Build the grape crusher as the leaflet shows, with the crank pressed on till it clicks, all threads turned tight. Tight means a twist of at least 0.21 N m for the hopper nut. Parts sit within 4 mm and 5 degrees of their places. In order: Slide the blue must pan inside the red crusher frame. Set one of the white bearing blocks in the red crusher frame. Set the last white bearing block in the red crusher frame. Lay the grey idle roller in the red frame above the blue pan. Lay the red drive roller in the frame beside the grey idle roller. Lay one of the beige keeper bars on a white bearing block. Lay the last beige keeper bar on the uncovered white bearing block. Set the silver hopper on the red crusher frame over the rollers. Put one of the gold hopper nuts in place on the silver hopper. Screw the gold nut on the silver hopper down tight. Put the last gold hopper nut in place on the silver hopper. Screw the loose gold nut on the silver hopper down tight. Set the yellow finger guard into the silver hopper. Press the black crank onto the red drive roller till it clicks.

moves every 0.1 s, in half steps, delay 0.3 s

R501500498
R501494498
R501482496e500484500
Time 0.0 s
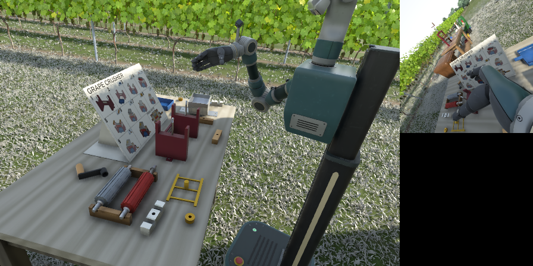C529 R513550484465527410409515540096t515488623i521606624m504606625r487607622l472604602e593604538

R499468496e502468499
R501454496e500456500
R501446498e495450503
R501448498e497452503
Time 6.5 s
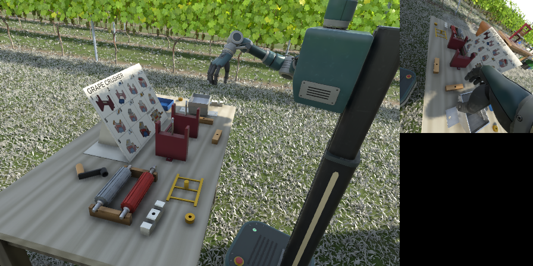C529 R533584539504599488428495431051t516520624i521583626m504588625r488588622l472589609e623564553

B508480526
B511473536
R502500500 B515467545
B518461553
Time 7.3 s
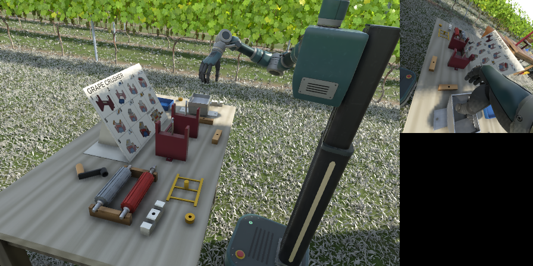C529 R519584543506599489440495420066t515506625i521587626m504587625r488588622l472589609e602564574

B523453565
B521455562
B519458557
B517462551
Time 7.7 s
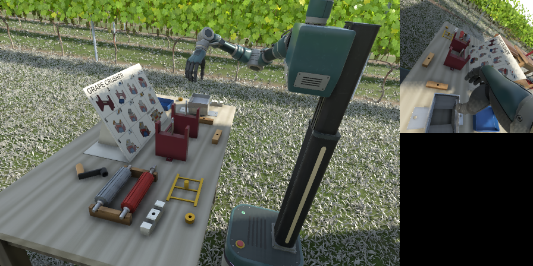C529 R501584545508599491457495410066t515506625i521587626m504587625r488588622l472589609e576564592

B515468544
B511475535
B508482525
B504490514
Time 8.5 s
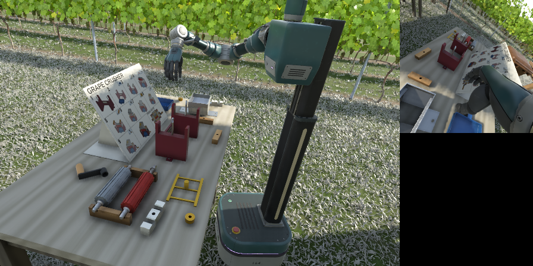C529 R480584543510599493479495402066t515506625i521587626m504587625r488588622l472589609e546564605

hold
R490524511
R478548522
R468570531
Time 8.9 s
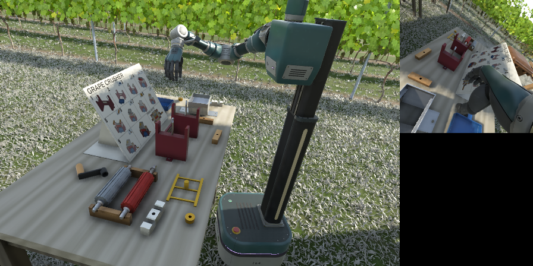C529 R480584543510599493478495402066t515506625i521587626m504587625r488588622l472589609e547564605

R461580535500502500500
R445580532
R432570521
R425554504
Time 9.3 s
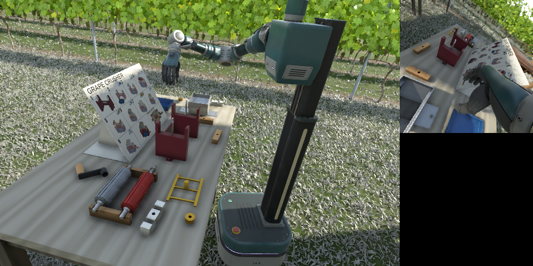C529 R474596549510599492478495402066t515506625i521587626m504587625r488588622l472589609e546567603

R426540494
R434526488
R446518486
R460512487
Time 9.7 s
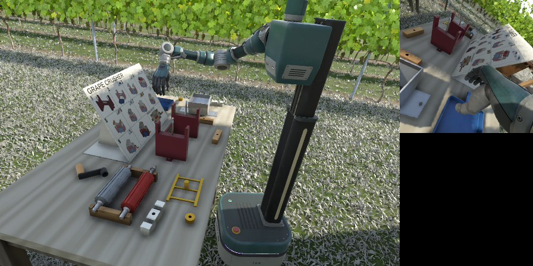C529 R459610552511599492478495403066t515506625i521587626m504587625r488588622l472589609e535570592

R473508491
R489502496
R499498497
hold
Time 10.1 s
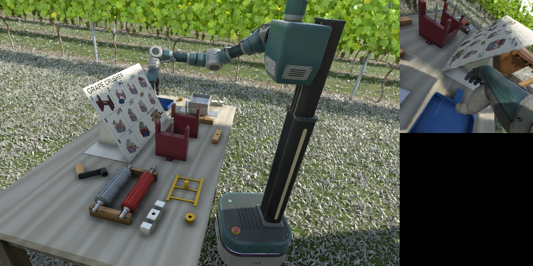C529 R448614550511599493478495403066t515506625i521587626m504587625r488588622l472589609e526567583

hold
hold
R505520497
R507542498
R510552497
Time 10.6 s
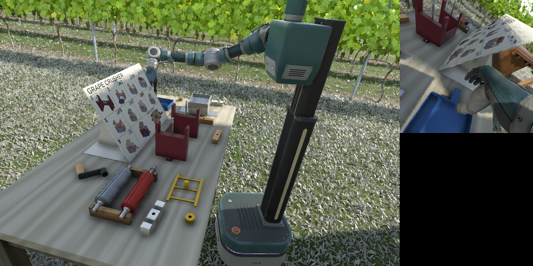C529 R447614550510599493478495403066t515506625i521587626m504587625r488588622l472589609e526567583

R508548496
R505540497
R503528497
R503512497
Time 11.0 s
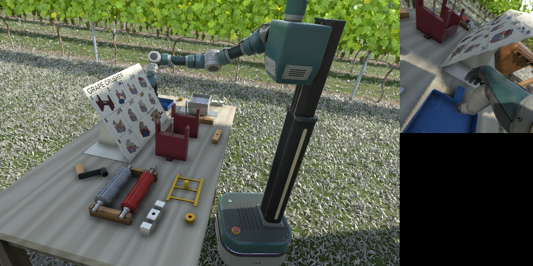C529 R448623550510599493478495403066t515506625i521587626m504587625r488588622l472589609e527570581

hold
R503498499
hold
Rt500502500m500497500r500497500l500495501
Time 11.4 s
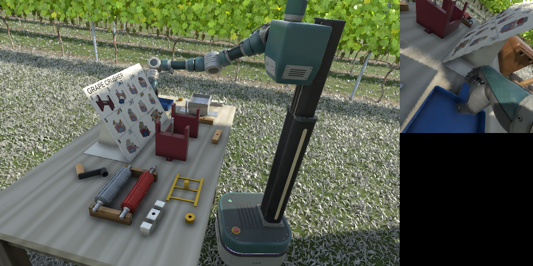C529 R448628549510599493478495403066t515506625i521587626m504587625r488588622l472589609e526571579

Rt500508500i500494500m500492500r500492500l500490501
Rt500511500i500490500m500488500r500488500l500487500
Rt500511500m500488500r500488500l500489500
Rt500510500i500490500m500495500r500495500l500497500
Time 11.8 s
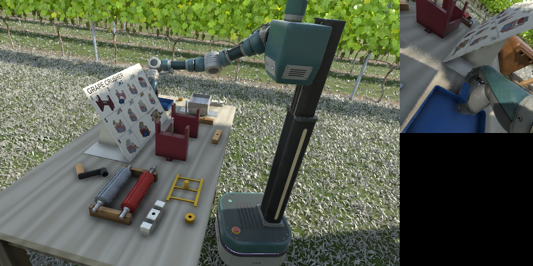C529 R448628550510599493478495403064t515507625i521587626m504586625r488586622l472586609e526571579

Rt500498500m500501500r500495500l500497500
Rt500499499i500498499m500498499r500495500l500497500
Rt500512498i500494499m500495499
Rt502526494i500489497m500492498
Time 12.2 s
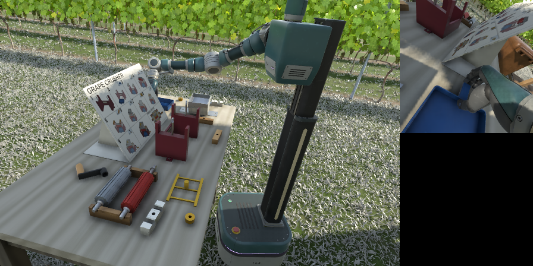C529 R448628549510599493478495403045t515516625i521576626m504576626r488574622l472575610e526571579

Rt503533491i499484496m500491497
hold
Rt502531492i499482496m500488497r500499500l501498500
Rt502530492i500481496
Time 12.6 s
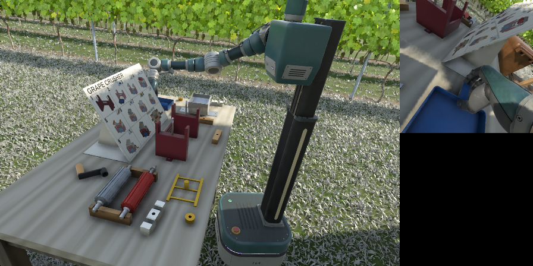C529 R448628550510599493478495403043t515518624i521575625m504575625r488569622l472572609e526571579

hold
hold
R508468503500498500500
R512436508500494500500
R526414524500488500500
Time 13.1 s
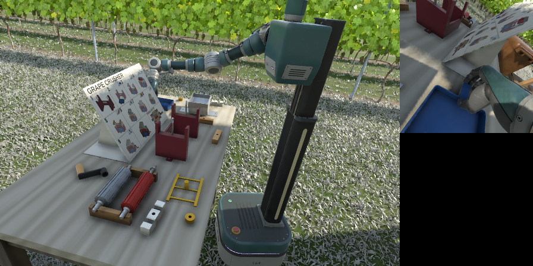C529 R448628549510599493478495403042t515518624i521575625m503575625r488568622l473570610e526571579

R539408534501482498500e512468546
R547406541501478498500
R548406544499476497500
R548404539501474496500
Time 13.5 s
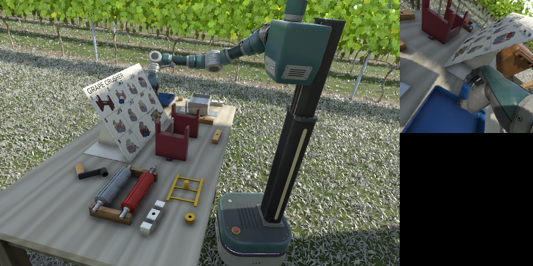C529 R452615553511599493484495401042t515518624i521575625m504575625r488568622l473570610e529567587

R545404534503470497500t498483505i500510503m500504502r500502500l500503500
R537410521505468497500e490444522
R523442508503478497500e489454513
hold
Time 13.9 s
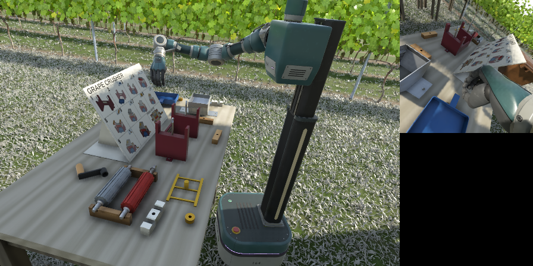C529 R462595562513599496502496400000t517546617i521558622m504564622r488568622l473570610e531560595

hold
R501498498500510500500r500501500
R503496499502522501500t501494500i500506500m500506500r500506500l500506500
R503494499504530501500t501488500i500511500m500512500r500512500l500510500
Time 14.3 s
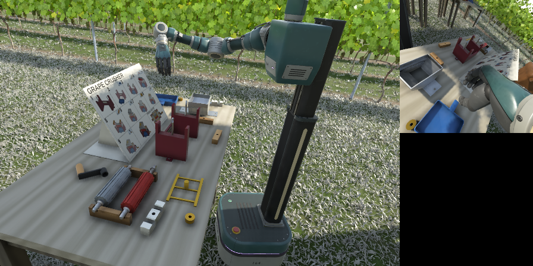C529 R466585565514599500515497401031t515524624i521570625m504570625r488570622l473573610e530554597

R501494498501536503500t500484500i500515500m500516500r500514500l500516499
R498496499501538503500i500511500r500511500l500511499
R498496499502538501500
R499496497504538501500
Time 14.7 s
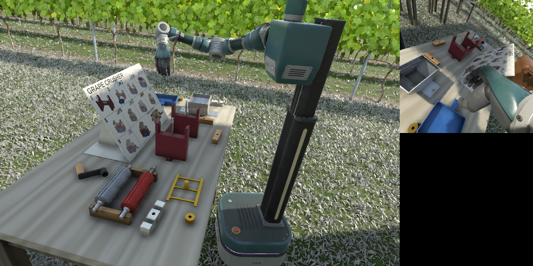C529 R465585565514599499498499400048t515516624i521579626m504579625r488579622l473581610e535556601

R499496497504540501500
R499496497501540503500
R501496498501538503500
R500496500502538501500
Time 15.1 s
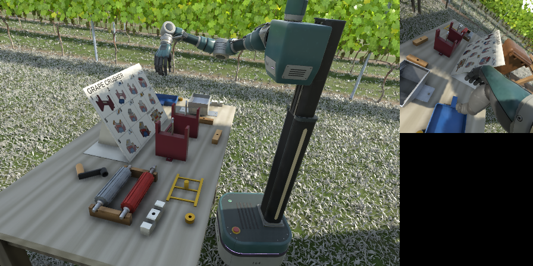C529 R464584565512599496470500405066t515507624i521587626m504587625r488587622l473589609e541556606

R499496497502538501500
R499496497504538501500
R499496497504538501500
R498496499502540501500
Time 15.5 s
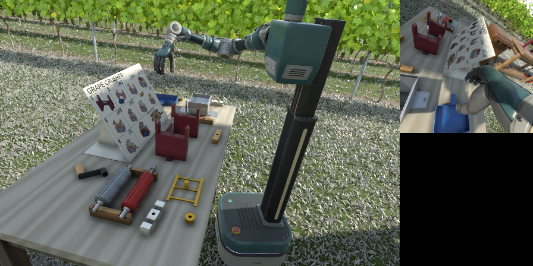C529 R464584565510599494444501417066t515507624i521587626m504587625r488587622l473589609e547556610

R499498497502540501500
R499498497502538501500e515488511
R497498497502538501500
R496498499503540499500
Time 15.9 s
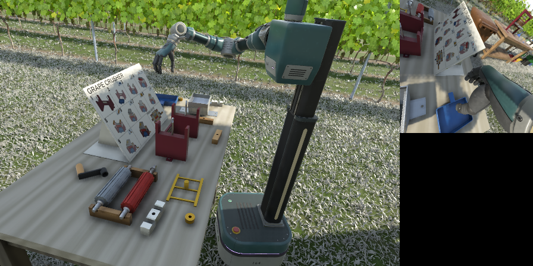C529 R463583565508599493422502437066t515507624i521587626m504587625r488587622l473589609e552555612

R499500497503540499500
R499498497503538499500
R499498497503538499500
R497498497503538499500
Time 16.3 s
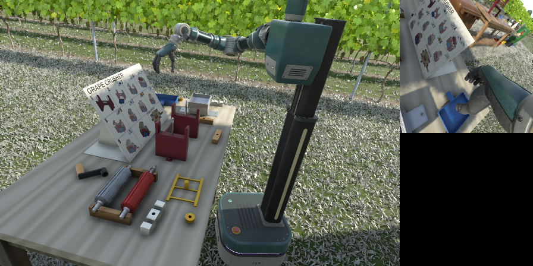C529 R462583565506600493408503462066t515507624i521587626m504587625r488587622l473589609e553553614

R497500497503540499500
R499498497503540499500
R499498497503538499500
R499498497503538499500
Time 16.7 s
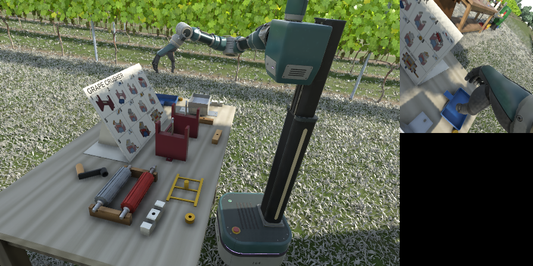C529 R461583565505600493401504489066t515507624i521587626m504587625r488587622l473589609e552554613

R499500497501538498500
R499500497501538498500
R501498498501538498500
R501498498501540498500
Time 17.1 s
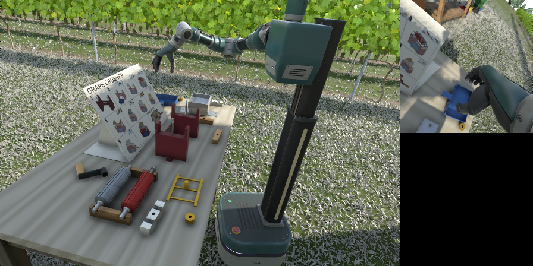C529 R460583565504600493402505518066t515507624i521587626m504587625r488587622l473589609e548556610

R501500498501540496500
R499500497503538497500
R499498497503538497500
R501498496501538498500
